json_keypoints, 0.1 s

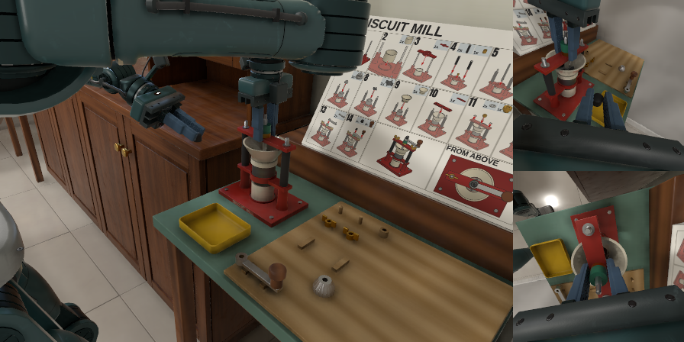R 506 -124 169, 0 -1 -100, 100 -6 0, 27. L 386 -39 179, 28 -86 -42, -95 -32 1, 17. Base. Camera -46 -604 466, 66 59 -47, 68 -73 3
{"right": {"points": [505.8, -122.2, 289.3, 482.1, -122.3, 169.3, 529.3, -125.2, 169.3]}, "left": {"points": [352.1, 63.7, 229.5, 368.7, -45.3, 178.7, 403.7, -33.6, 178.5]}, "base": [0.0, 0.0, 0.000]}

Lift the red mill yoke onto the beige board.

{"right": {"points": [504.9, -121.8, 299.3, 494.7, -122.8, 179.3, 514.8, -124.0, 179.3]}, "left": {"points": [352.1, 64.0, 229.6, 376.6, -42.4, 178.7, 395.8, -36.0, 178.6]}, "base": [0.1, 0.0, 0.000]}
